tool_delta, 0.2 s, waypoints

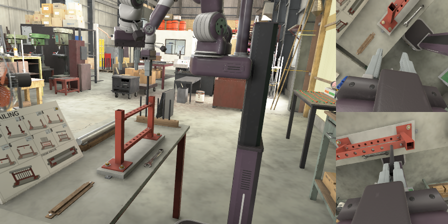R -99 123 1318, 1 100 0, 30 0 95, 11. L -133 55 855, -8 94 34, 97 -1 25, 42. Base. Camera 527, 1 24 97, 100 -5 0

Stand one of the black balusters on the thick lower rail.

R501500600499503500489 L500499500500499501500 B499500500
